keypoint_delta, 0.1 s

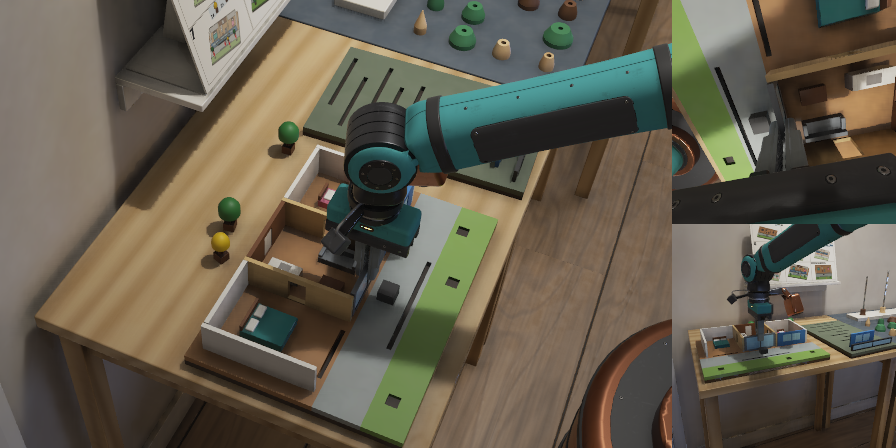R 90 1002 799, 0 100 1, -92 0 39, 5. Camera 1830, 4 75 66, 100 -5 0

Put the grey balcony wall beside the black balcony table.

R500505501495500502504500498
